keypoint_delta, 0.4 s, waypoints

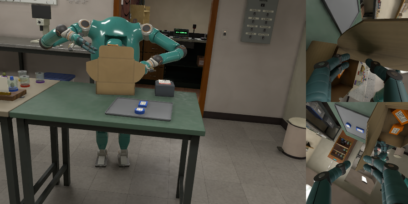R -335 238 1612, 87 36 -33, 13 49 86, 30, tips 0 -24 145, 12 23 147, -12 23 147. L -114 390 1656, -70 34 -62, -25 -94 -24, 38, tips 0 29 146, 12 -25 146, -12 -27 147. Base. Camera 1334, 2 32 95, 100 -7 0

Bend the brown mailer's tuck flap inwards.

R507501500492497487504491497t500500500i500500499m500500499 L500504499499497500501506503t500500500i500493501m500497500 B500500500
